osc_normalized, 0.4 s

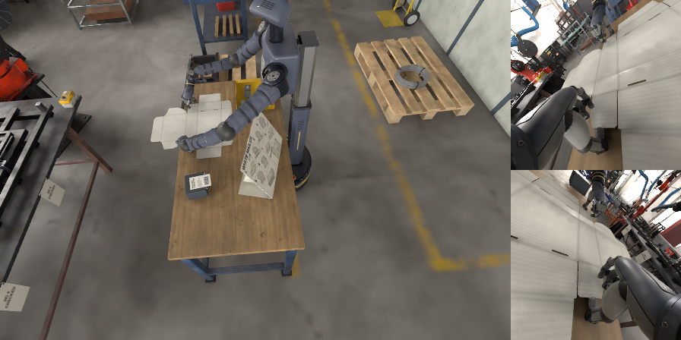R 623 -145 0, 7 15 -99, 36 92 17, 26, tips 16 19 106, 16 75 107, 6 44 74, -10 40 66, -21 39 60. L 621 215 1, 8 -14 -99, -44 88 -16, 27, tips 18 -18 107, 16 -75 108, 6 -44 74, -10 -40 66, -22 -39 60. Base. Camera 185 1219 1280, 2 -53 -85, -100 6 -6

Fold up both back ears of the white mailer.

[-0.017, -0.112, -0.004, 0.000, 0.000, 0.000, 0.78, 0.008, 0.004, -0.005, 0.000, 0.000, 0.000, 0.000, 0.000, 0.000, 0.000, 0.000, 0.000, 0.000, 0.000, 0.000, -0.021, -0.115, -0.001, -0.005, -0.011, -0.049, 0.77, -0.010, -0.013, -0.003, 0.000, 0.000, 0.000, 0.000, 0.000, 0.000, 0.000, 0.000, 0.000, 0.000, 0.000, 0.000, 0.000, 0.000, 0.000]
